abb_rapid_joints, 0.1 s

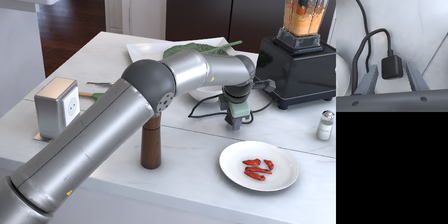R joints 38 54 19 60 -2 46 35, 726 -316 949, 44 3 -90, -80 -45 -40, 50. Torso joints 501. Camera -336 -406 1618, 82 22 -53, 28 -96 3
MoveAbsJ [38.2,53.9,19.4,59.8,-2.1,45.8,34.8], vmax, fine, tool0;
g_MoveTo 49.9;
Set_torso [501.1];

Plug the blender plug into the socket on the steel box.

MoveAbsJ [34.8,54.7,16.4,55.5,-6.0,51.0,34.1], vmax, fine, tool0;
